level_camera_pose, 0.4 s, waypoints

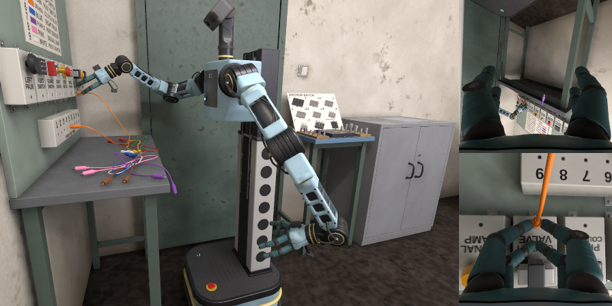R -678 11 1238, -78 52 -34, 40 1 -92, 8, tips 18 -10 130, 19 14 131, -19 5 128, -19 -5 128. L 151 497 806, -83 39 41, -39 12 -91, 112, tips 19 66 131, 19 -66 131, -19 -66 131, -19 66 131. Base. Camera 1101, 1 24 97, 100 -2 0
R330503560422552466540501408008t500500500i500500500m500500500r500500500 L538624451417539541461512409112t500500500i500500500m500500500r500500500 B500500500

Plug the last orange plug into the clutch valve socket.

R330503559421551466540500408012t500497500i500504500m500503500r500497500
